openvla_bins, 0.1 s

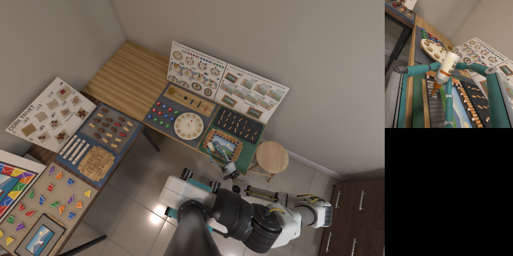R 133 123 1138, -55 -73 40, 81 -59 5, 37, tips 0 -28 199, 20 12 199, -20 12 199. Camera 1178, 0 -36 -93

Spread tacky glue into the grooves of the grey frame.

129 129 129 128 128 128 31 128 128 128 128 128 128 128 128 128
